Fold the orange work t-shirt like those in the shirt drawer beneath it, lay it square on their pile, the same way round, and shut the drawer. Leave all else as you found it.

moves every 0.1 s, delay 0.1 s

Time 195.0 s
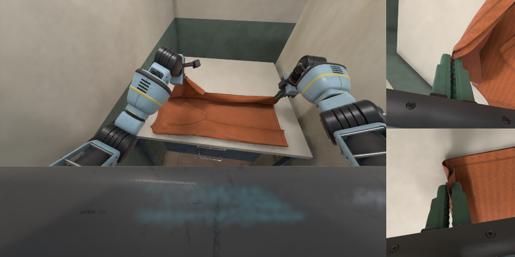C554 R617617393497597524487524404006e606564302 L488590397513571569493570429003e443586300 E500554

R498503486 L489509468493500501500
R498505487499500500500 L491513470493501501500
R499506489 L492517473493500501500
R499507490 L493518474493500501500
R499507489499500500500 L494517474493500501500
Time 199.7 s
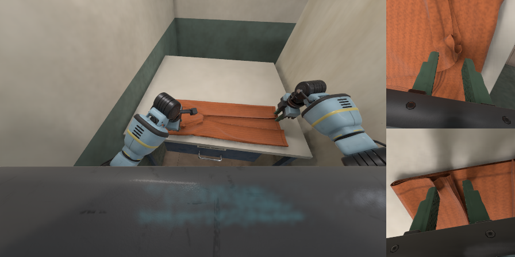C554 R614628370497598520487520403032e622579282 L485625353507594535488535407032e438606280 E500554

R498476502500500503500 L506476510502500503500
R498477502500499503504 L507477510503500503504
R497477501500499502500 L506477510503499503500
R498477501500500502500 L506477509503499503500
R498486501 L503486505
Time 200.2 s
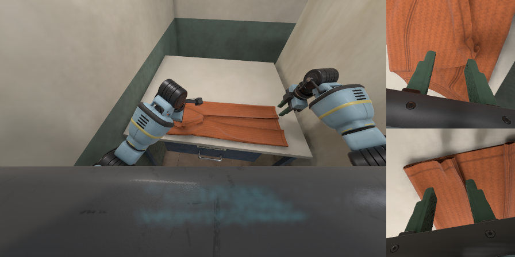C554 R613615371493598521487520403040e623574283 L489612359501592539487539409040e442599289 E500554

R499496500 L501496502500500501500
hold
hold
R484497502500507503500 L498500496500496497500
R468495503500513506503 L496501491499491494503
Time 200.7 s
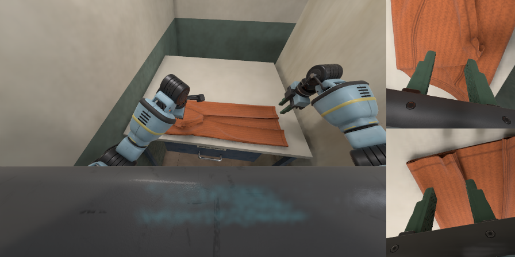C554 R611613371492597521482519403040e622574284 L488611358501592539490539409040e442599289 E500554

R461494503500515507500 L495501489499489493500
R462493502500515508500 L495501490499489493500
R462494502500515508500e485511506 L496501490499490493500
R462495503500515508503e483512507 L496501490499490493503
R461494503500516508500 L495501490499490494500
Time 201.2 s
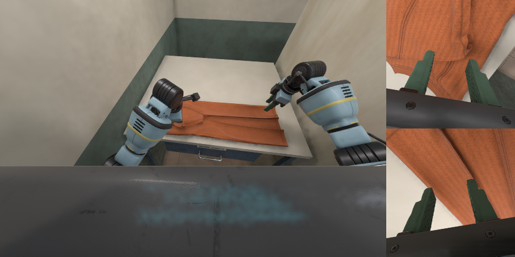C554 R590610372484596524453514413046e615580287 L486611353505592538513538408046e443604283 E500554

R462493503499516508500 L495501490499489494500
R462493503499515507500 L496500490499489493500
R462494503500515507500 L495500490499490493500
R462494503500515508500 L495500490499490494500
R462493503500515508504e478510507 L496501490499489494504
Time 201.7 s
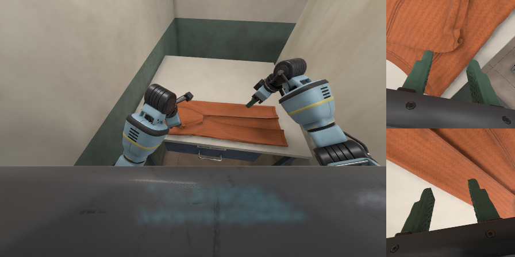C554 R569606373478593529428504430046e606584291 L484611347509592538536533413046e444608277 E500554

R462493503500515508500e476510507 L496501490499489493500
R462495503499515507500e476509507 L495501490499490493505
R460500502498517503500e474505509 L495502490499489493500
R457505501497518500503e478497512 L495504489499488492500
R456507500496518499500e481490516 L495504489500488492500
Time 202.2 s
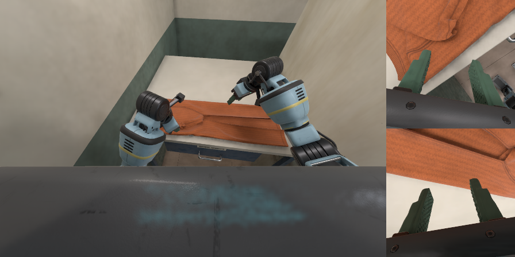C554 R547605374479592533411496456053e593587295 L481612341514591540557525422052e446613268 E500554

R457508500495518498500e479487517 L494505489499488493503
R457508499495518498500e476485519 L495505488499488492500
R457506500496518499504e474481519 L495503489499488492500
R457508499495518499500e470482517 L494505488499488492500
R457506499495518499500e463483515 L494504489499488492504
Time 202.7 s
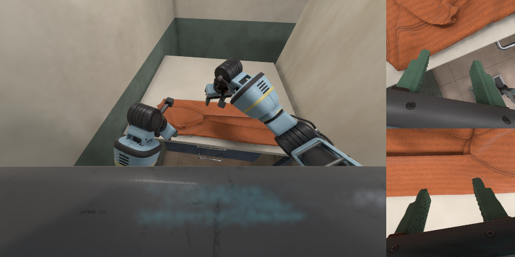C554 R523609374493596528401496489057e579578305 L478615335518589542577515437055e449617258 E500554

R456508499495519498500e458483513 L495505489499488492500
R456507499496519498503e454482510 L495504489499488493500
R456507499496518499500 L494504488499488493500e501504482
R459506499496516499500 L495503490499488493500e495504484
R475504498497510499500e468486501 L496503494499493495500e495502491
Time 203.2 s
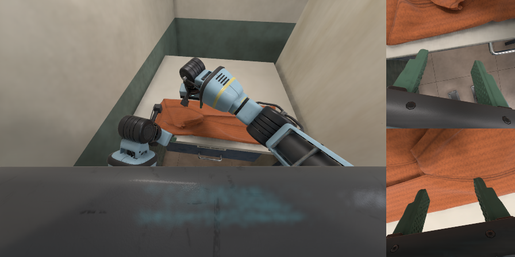C554 R500614373504598520403500523060e553569309 L475617329520587545590502456059e450619247 E500554

R492500499 L499501498e498501497
Le499500500
hold
R499499501501500500500
R499500500
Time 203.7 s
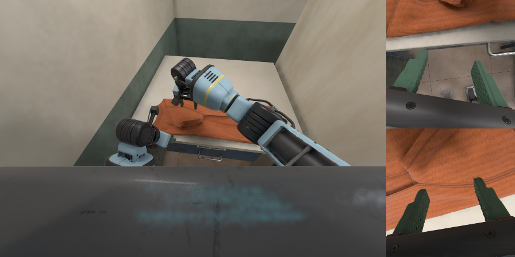C554 R498614373505598519403500526060e550567309 L475617328521587545591500458059e449620247 E500554

R500500500500500500500
L500500500
hold
hold
B501500501
B508497509
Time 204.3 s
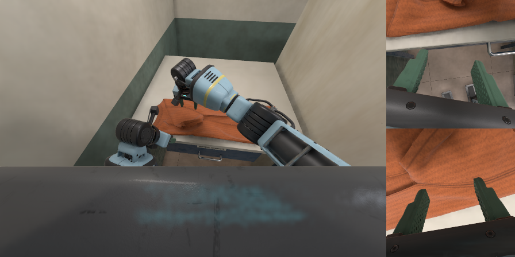C554 R498614373505598519403500526060e551567309 L475617328521587545591500458059e449620247 E500554

B520491525
B534486542
B545482555
B551479563
B553479565
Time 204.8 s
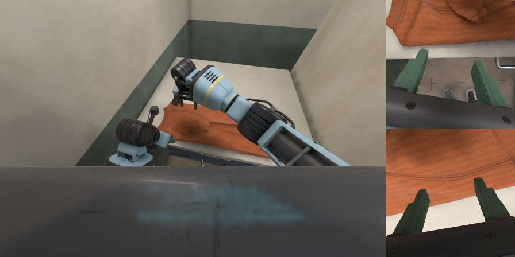C554 R498614373505598519403500526060e550567313 L475617328521587545591500458059e450620248 E500554

B549481561
B541484551
B530488538
B516493521
hold
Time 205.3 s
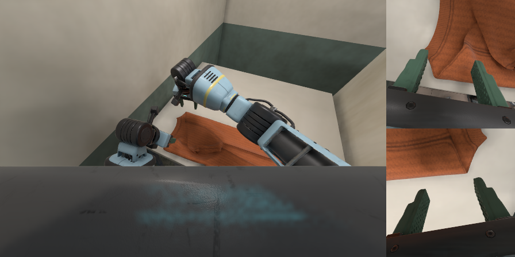C554 R498614373505598519403500526060e550567309 L475617328521587545591500458059e449619246 E500554

hold
hold
hold
L500501502
hold
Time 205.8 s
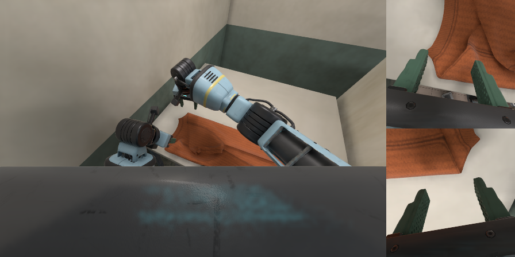C554 R498614373505598519403500526060e551567309 L475617328521587545591500458059e449620247 E500554

hold
hold
hold
hold
R497514502500504498494e490496499 L499511498498497498495
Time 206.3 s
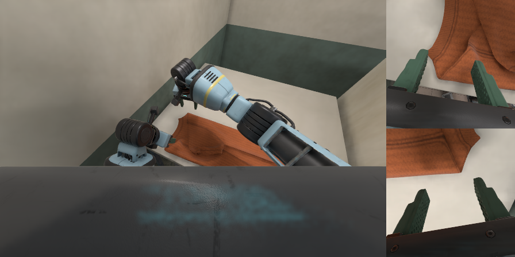C554 R498614373505598519403500526060e551567309 L475617328521587545591500458059e449620247 E500554

R494526503501508496500e480494497 L498520496497495497500e494503487
R495520502501506497500e485492499 L499516496e492502491
Re497490503 L499505499499499499500
Re503488505
Re504489505
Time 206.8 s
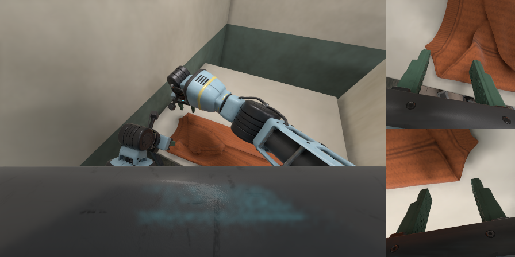C554 R496621374511598519406504533054e546562310 L474623327522587544592496462054e448620243 E500554

Re503488505
R499499501e502487504
Re501487504
R500501500500500500494e500489503 L500500500500500500494
R499508501500503499500 L500506499499499499500
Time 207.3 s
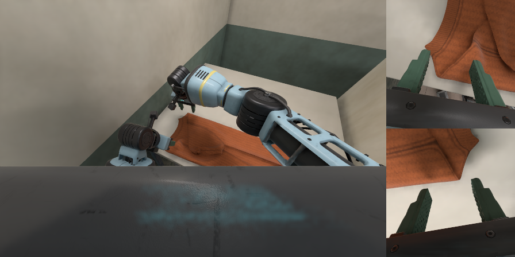C554 R496621374511598519406504533054e547556312 L474623327522588543592496462054e448620243 E500554

R496518503500505497500 L499514497498497498500
R494522502500506497500 L499517496498496497500
R496512501501504498500 L499510498499497498500
hold
hold
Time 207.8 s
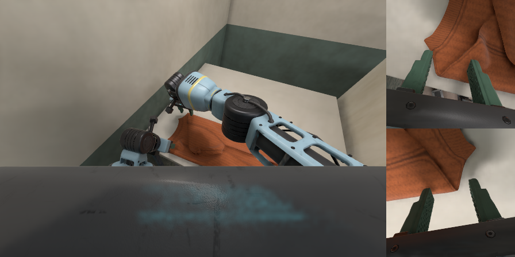C554 R495628375516597519409507540048e535558307 L474628326523588542594492466048e448621239 E500554

L500500500
R500501500 L499501500
R500505500501500499500 L499505500
R501509500503500498500 L500509500
R500510499504499498500 L500511500
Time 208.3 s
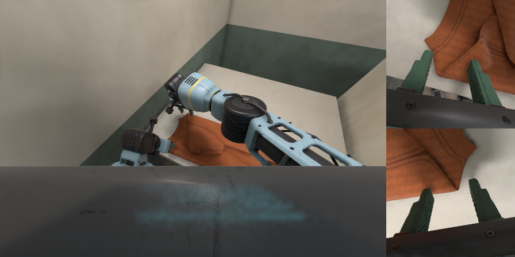C554 R495630375516597520409507540048e534559306 L474630326522588542594492466048e448621238 E500554

R501509500504499498500 L500510500
R501505500 L500506500
R501501500501500500500
L500500500
R500500500
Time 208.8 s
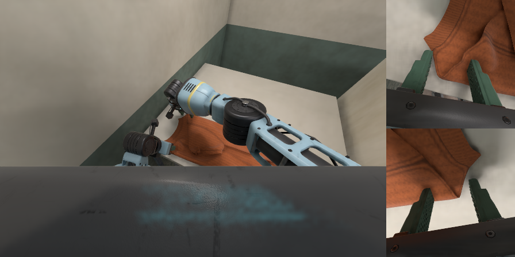C554 R495633375518595525409507540048e537561307 L474633326522588542594492466048e447621236 E500554

hold
hold
hold
hold
R499503500 L500503500
R499505500 L500505500
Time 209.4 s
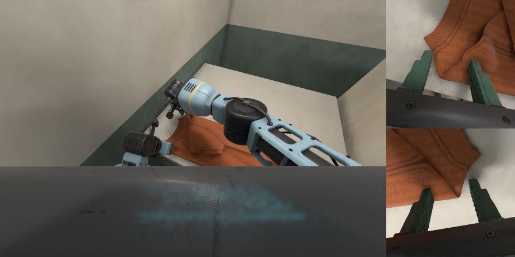C554 R495633375518595525409507540048e536561307 L474633326522588542594492466048e447621236 E500554

R500504500 L500504500
hold
hold
L500501500
hold
R500501500
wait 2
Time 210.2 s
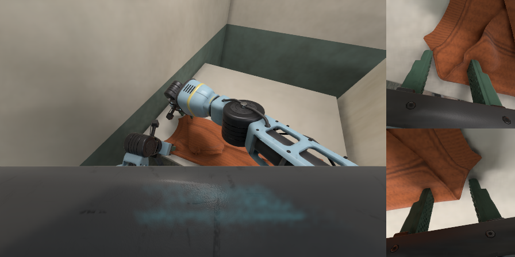C554 R495634375518595525409507540048e535562306 L474635326522588542594492466048e447621236 E500554

hold
R500502500 L500502500
R500504500 L500503500
hold
R501504500
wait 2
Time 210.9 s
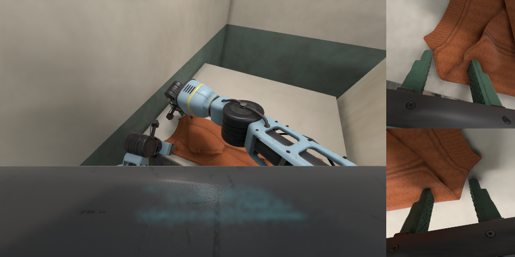C554 R495634375518595525408506540048e535562306 L474635326522588543594493466048e447621236 E500554

R502504499500501499494 L501503500499500500494
R503504499500501499488 L503503499499500500488
R505504498 L505503498
R506504498499500500493 L504503499499500500494
R506504499 L504503499
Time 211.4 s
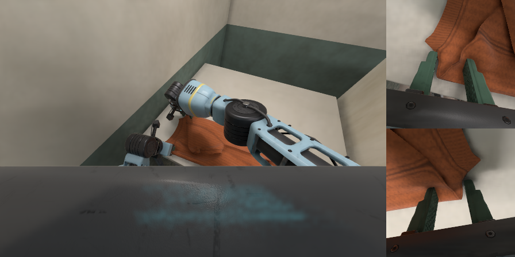C554 R496634374519595525409507540030e538562307 L475635326523588542594492466030e447621236 E500554

R504505499500500500494 L503503499499500500494e495501501
R504505499 L504503499e494501501
R504505499500500501494 L503504500500500501494
R505505499 L504504499
R505505499499500500493 L504504499499500500493
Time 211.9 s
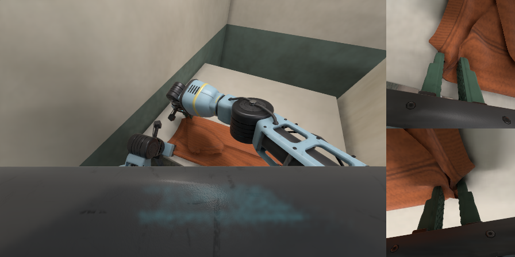C554 R497634374518595526409507540019e542562309 L477634325522588543594492467019e446621236 E500554

R505506499 L504504499
R504506499500500501494 L503504500499500501494
R505506499 L504504499e497500500
R505506499 L504505499e494500500
Le495500500
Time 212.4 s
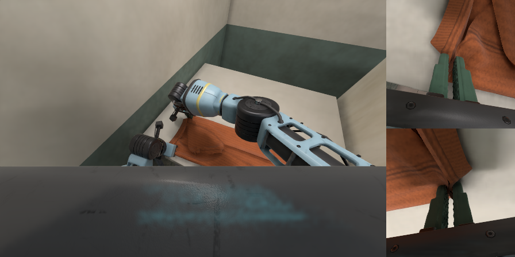C554 R499634373518595526409506540008e545562310 L479635325522588543594492467008e446621236 E500554

hold
hold
hold
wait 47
R504496500502500504500 L503494498500506499500
R506485498505500509500 L505484497500511498500
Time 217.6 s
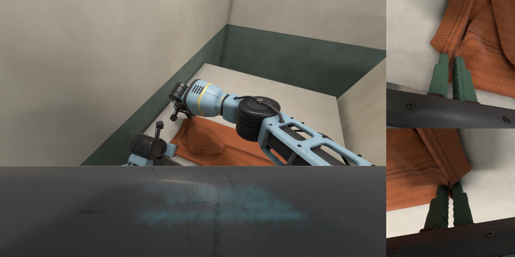C554 R500633373516595526408504540006e549562311 L479634324524588542593492464006e445621237 E500554

R507475499507500512495 L506476498501513497500
R506471497507500513500 L507474496501514497500
R508473495507500513500 L508475494502514497500
R511477494507499513500 L511477494502513496500
R514479494507499512500 L514478494502512496500
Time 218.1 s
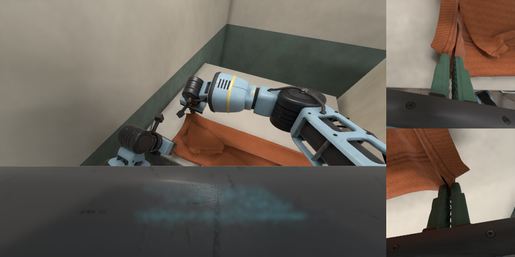C554 R504619371494592540410477538004e576557314 L484620322539584537580488441006e442620244 E500554

R515478493507499512500 L515478494502512496500
R517479492507499512500 L517479492503512496500
R520481491507499513500 L519480490504512496500
R521482490507499513500 L522480489503512496500e500498511
R522482489506499512500 L522481490503511496500e490497517
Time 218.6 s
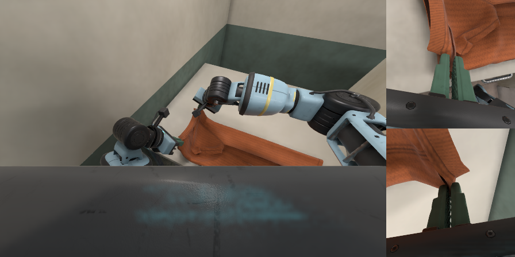C554 R514607366472581551418452532004e600557308 L494608317553579531564487424006e443619251 E500554

R515488493504499508500 L514488493502507497500e488498513
L505496497501503498500
L501499500500501499500
L499501501
hold
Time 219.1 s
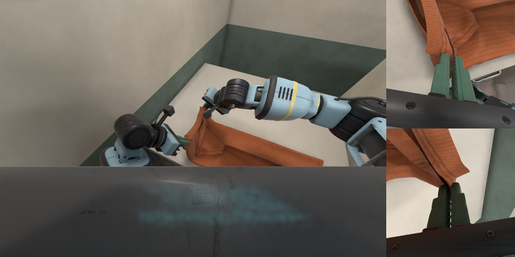C554 R518603364466577554421445529004e607557304 L497604315557577529558487420006e441618254 E500554

hold
hold
R500502500 L501501499
hold
hold
hold
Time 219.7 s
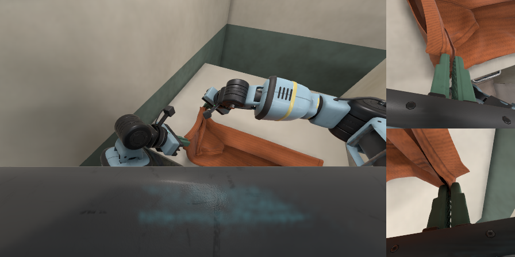C554 R518604364467577554421446529004e607557304 L498605315557577529558487420006e440618253 E500554

hold
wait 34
R499500501 L499500501 B499500499
R497500503500499500500 L497500503500499500500 B498500497
R494500505 L495500504 B496499495
R491499507500498500500 L494500506500498500500 B494499492
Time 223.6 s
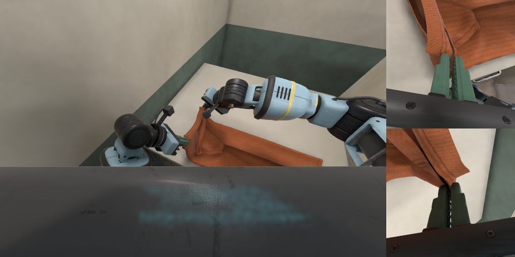C554 R517604365466577553421446529004e606557304 L496605316557577530559487420006e440618253 E500554

R489499509 L493500507500498500500 B491499490
R487499510501497501500 L491500508500498500500 B490499487
R485500511501497500500 L489500509500497500500 B489499486
R483500513500497500500 L489500511500497500500 B488499484
R480500515500497500500 L487500512500496500500 B486498483
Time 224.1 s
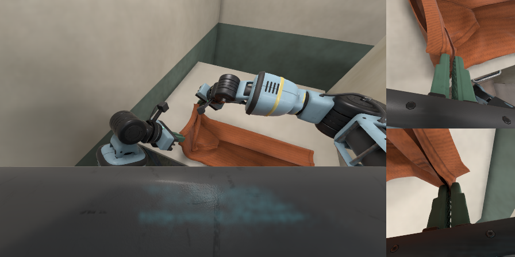C554 R509604371463577552420446525004e598557308 L491605321555577532563487423006e438618255 E500554

R480500515500496500500 L486500512500496500500 B485498481
R479500514500496500500 L485500513500496500500 B485498481
R478499515501496501500 L485500513500496500500 B485498480
R477500515501496500500 L484500514500496500500 B484498480
R477500515500496500500 L484500513500496500500 B484499480
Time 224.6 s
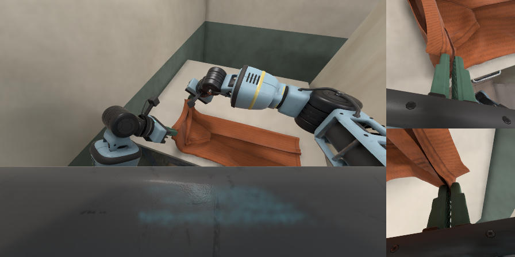C554 R497604379460577549418446518004e585557312 L483605328553577536569487429006e434617257 E500554

R477499514500496500500 L484500511500496500500 B484499480
R478500513500496500500 L484500511500496500500 B485498480
R479500512501497500500 L485500511500496500500 B486498482
R481500512501497501500 L487500510501497500500 B487498483
R482500510500497501500 L488500509500497500500e498499501 B488499485
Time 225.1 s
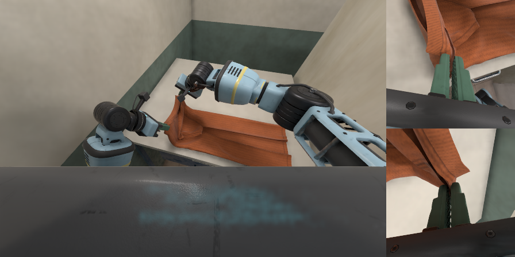C554 R485604386456577546417445512004e570557314 L475605334550577540573487433006e431616259 E500554

R484500509500498500500 L488500508500497500500e500499502 B489499486
R486499507500498500500 L490500507500498500500 B491499488
R489501506500498500500 L492501505500498500500 B493499491
R492500505 L494500504 B495499493
R494500503 L496501503 B496499495
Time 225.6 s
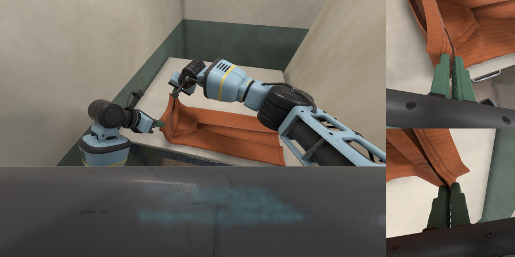C554 R478604390454577544417445509004e560556314 L470605338548577542576487436006e430616260 E500554

hold
R499499501500499500500
L500500500
R500501500500500500500
hold
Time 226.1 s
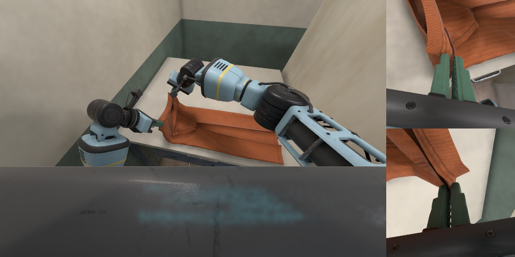C554 R477604390454577544417445509004e559556314 L469605338548577542576487436006e430615260 E500554

R500500500
hold
hold
R500500500
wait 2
R508496499499500499500 L508496499499500500500e496497505
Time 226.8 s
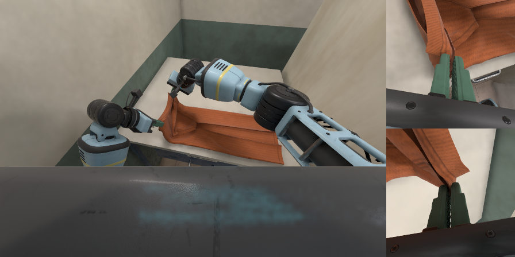C554 R477604390454577544417445509004e559556314 L469605338548577542576487436006e430615260 E500554

R518490497498500497500 L518490497498499500500e491493513
R525486496497500497500 L524486495497498500500e488490519
R526488494497500497500 L525487494496498500500e489489522
R526487495497500496500 L525486495497499500500e491487524
R525486496497500496500 L525486495497499499500e493485524
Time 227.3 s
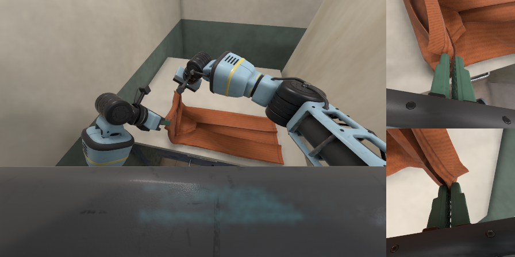C554 R488598388458581541414450511004e570552315 L480599336547579540578484439006e425610270 E500554

R526488495497501496500 L526487495497499499500e497485523
R529491494497501496500 L528490495496499500500e505487522
R531492494497500496500 L531491494496499500500e509488522
R531492495497500497500 L531492494497499499500e510488520
R531492495497500496500 L530492494497499499500e510487520
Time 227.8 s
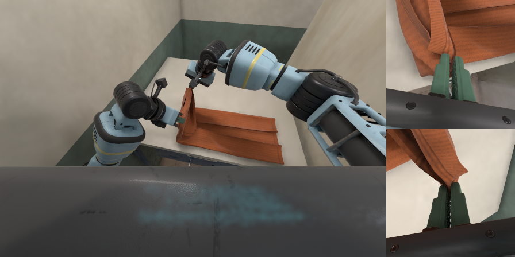C554 R503593385465586537411458514004e583548314 L495594333546581536579480443006e427603282 E500554

R530491494497500496500 L530491494497498499500e513486520
R531493494497500496500 L531493494497498500500e514485519
R532496494497501496500 L532495493497499500500e519488515
R533497494497501496500 L533496493497499500500
R533498494497500496500 L532497493496499500500
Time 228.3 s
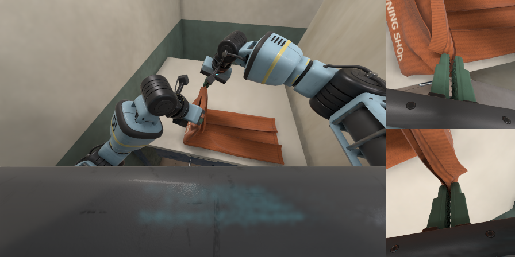C554 R521589383472590533408465517004e594544312 L512590330546583533581476446006e437596291 E500554

R533497494497500496500 L532496494497499500500
R533497494497500496500 L532497494497498499500
R532498494497500496500 L532498493497498499500
R532500494497500496500 L532500494497499500500
R532502494497501496500 L532502494497499500500
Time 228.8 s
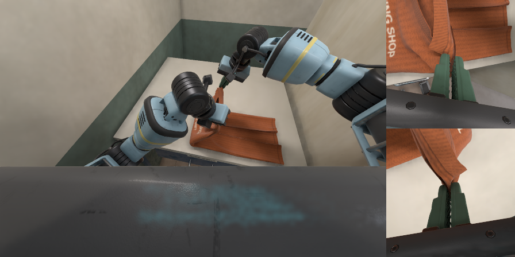C554 R539588379478593528406473518004e605542308 L530589327545584529582473450006e453593293 E500554

R533503494497501496500 L532502494497498500500e519488506
R533502494497500496500 L532502493497498500500e513481513
R531502494497500496500 L531502493497499500500e513481512
R522502496 L522502495e512489505
R509500498 L509500498499500499500
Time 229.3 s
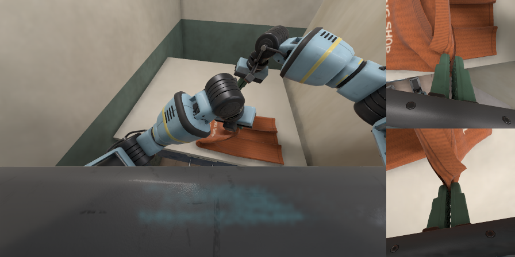C554 R556589376485596523404480520004e613542303 L547590324544586525584471454006e462586297 E500554

R501500499500500499500 L501499500
hold
hold
hold
R500499501
